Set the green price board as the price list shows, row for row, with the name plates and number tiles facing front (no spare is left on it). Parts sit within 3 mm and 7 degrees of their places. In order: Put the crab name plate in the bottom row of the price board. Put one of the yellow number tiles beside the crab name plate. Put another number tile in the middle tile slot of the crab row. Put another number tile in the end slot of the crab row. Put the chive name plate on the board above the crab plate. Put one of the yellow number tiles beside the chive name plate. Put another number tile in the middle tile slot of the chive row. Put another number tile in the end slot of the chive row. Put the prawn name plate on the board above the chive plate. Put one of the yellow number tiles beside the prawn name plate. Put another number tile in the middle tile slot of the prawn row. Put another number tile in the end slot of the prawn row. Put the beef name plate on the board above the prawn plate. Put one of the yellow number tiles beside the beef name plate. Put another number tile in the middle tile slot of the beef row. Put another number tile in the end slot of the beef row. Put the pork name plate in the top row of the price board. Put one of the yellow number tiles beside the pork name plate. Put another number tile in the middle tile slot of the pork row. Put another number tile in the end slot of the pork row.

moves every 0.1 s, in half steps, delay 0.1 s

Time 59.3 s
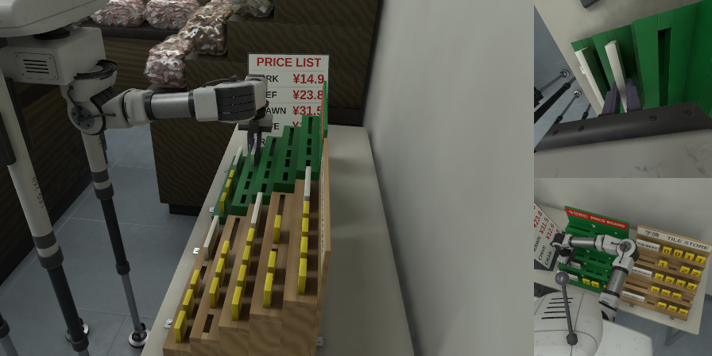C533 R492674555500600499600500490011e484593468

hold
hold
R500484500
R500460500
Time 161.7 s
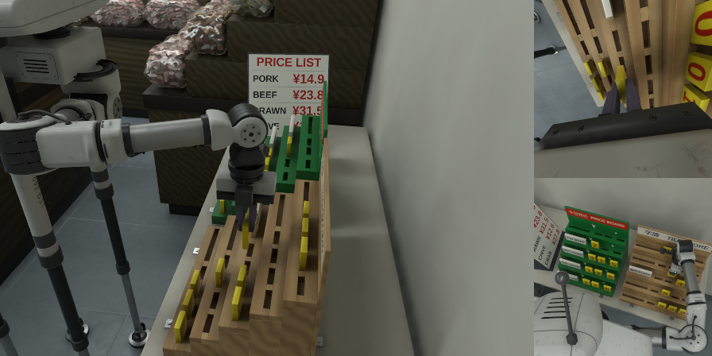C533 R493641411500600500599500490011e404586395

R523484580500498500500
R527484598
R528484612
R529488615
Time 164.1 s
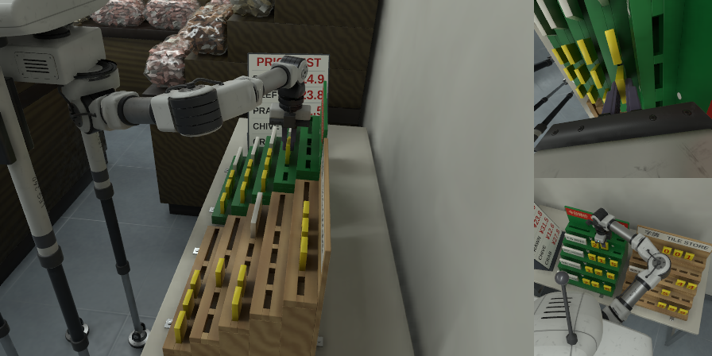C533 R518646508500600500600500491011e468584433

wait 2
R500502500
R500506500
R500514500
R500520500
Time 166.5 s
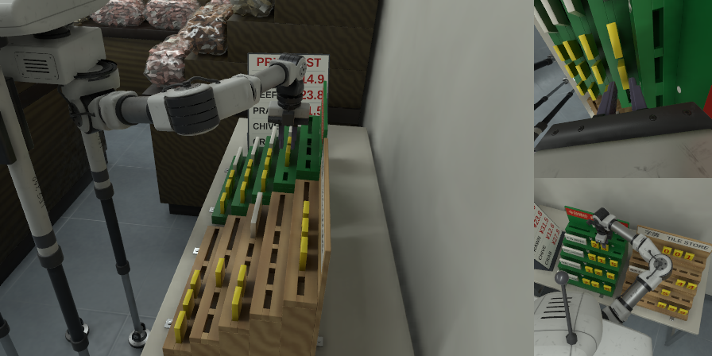C533 R516642505500600500600500491022e465582430

R445516405
R445530405
R445534405
R445536405499500502500
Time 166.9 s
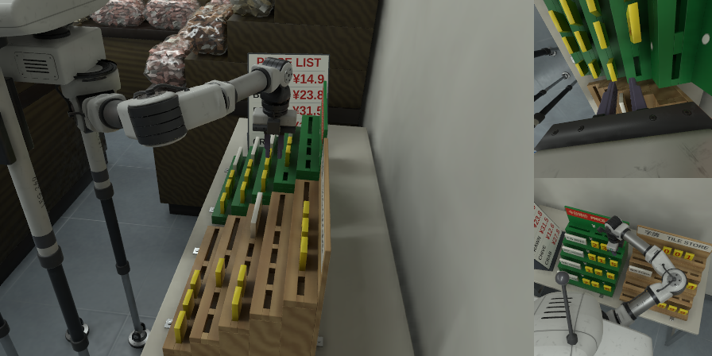C533 R506643487501600500600499491022e451583415

R445534405
R447534406
R445534405
R445534405
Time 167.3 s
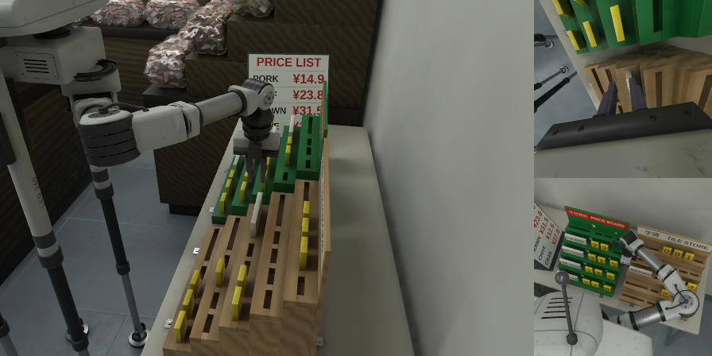C533 R494651466500600500600500491022e427588400

R445534405
R445534405
R445534405499500502500
R445534405
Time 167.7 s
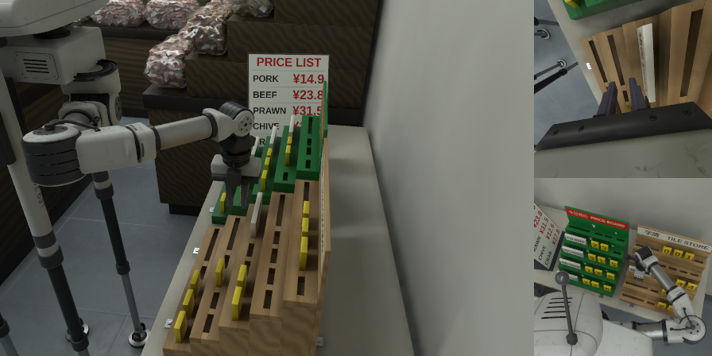C533 R482658446501600501600499491022e405592394

R445534405
R445534405
R445536408
R449538413
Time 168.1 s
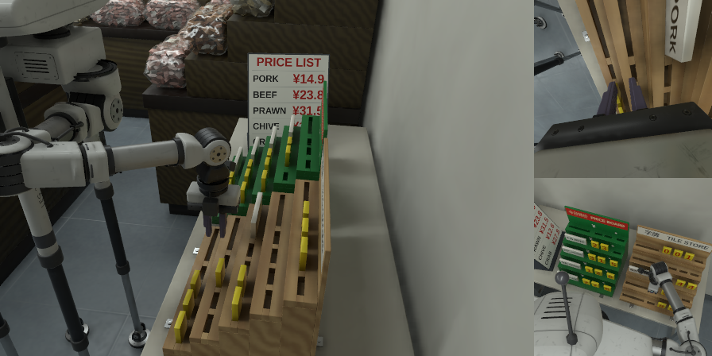C533 R471665427500600500600500491022e385596394

R458542431
R472546452
R486544473
R494536488
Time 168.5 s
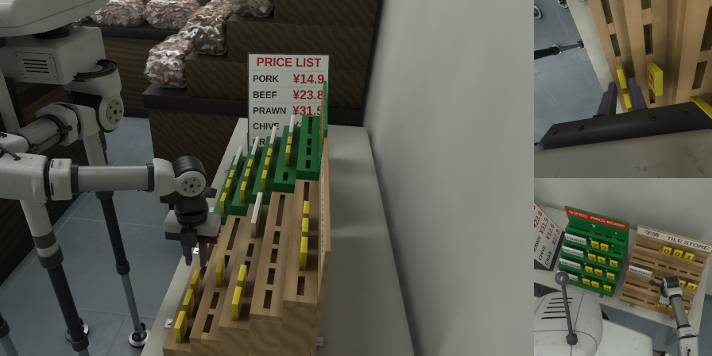C533 R464672415500600500600500491022e377599395

R498524496
R500512500
hold
hold
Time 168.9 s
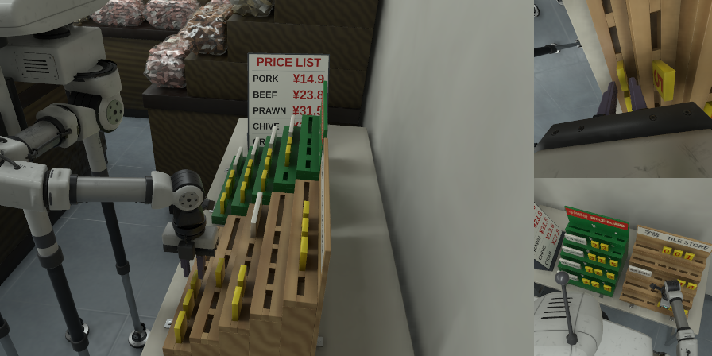C533 R464678414500600500600500491022e376602395

hold
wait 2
R500508503
R501518506
R501530506e504520498
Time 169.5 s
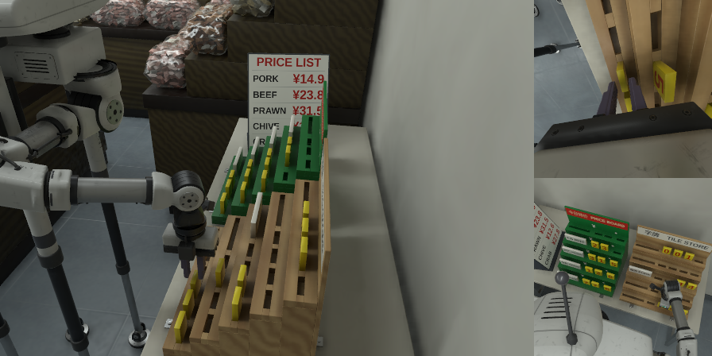C533 R464679414500600500600500491022e376602395

R500532503e504524495
R500528500
R501518498
R500510500
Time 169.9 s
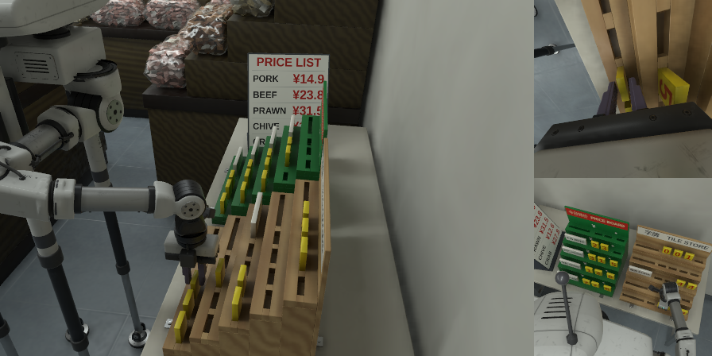C533 R464685415500600500600500491022e377607394

R500504500
hold
R500500500500500500478
hold
hold
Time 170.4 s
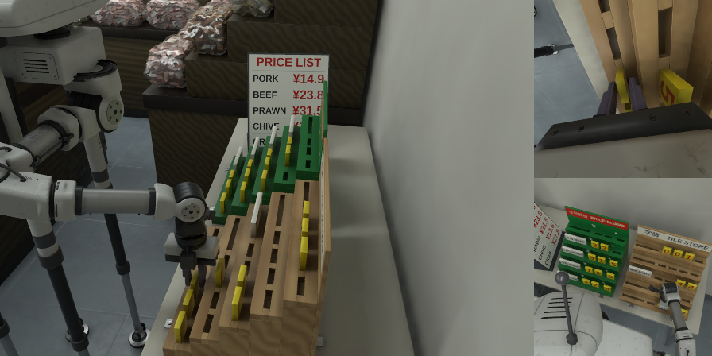C533 R464685415500600500600500491022e377607394

hold
hold
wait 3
R500486500
R500470500
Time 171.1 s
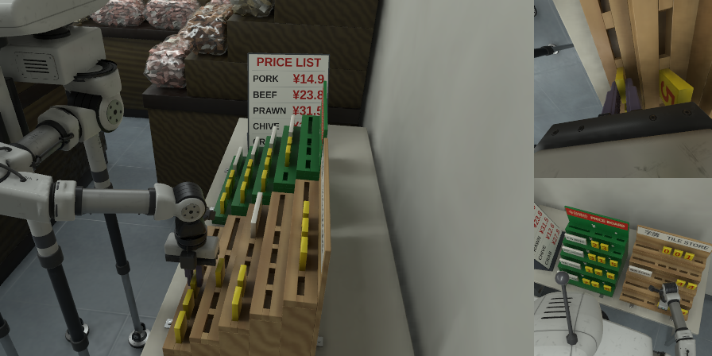C533 R464685415500600500600500491011e377606394

R500450500
R500436500
R500426500
R500426503
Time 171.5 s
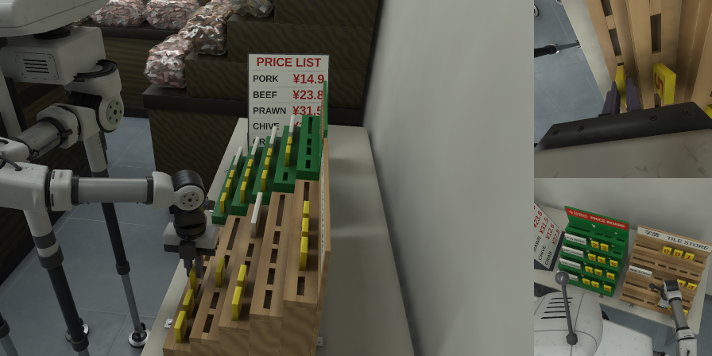C533 R464675415500600500600500491011e376599395

R500442503
R500462500
R500482500
hold
